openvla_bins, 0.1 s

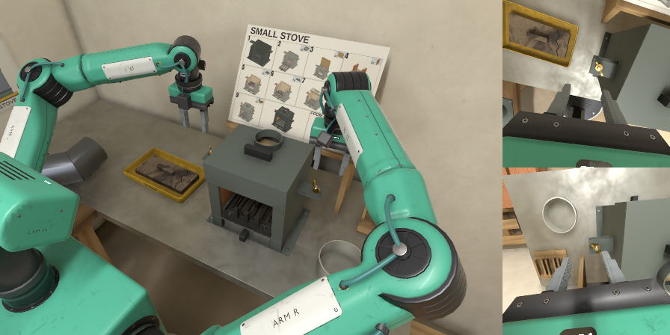R 192 -2 764, 0 74 68, -93 -25 27, 52. L -161 -123 901, 0 74 67, 92 27 -29, 52. Camera 1581, -1 -74 -67

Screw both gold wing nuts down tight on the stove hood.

131 128 119 128 128 128 120 122 125 123 128 128 128 121
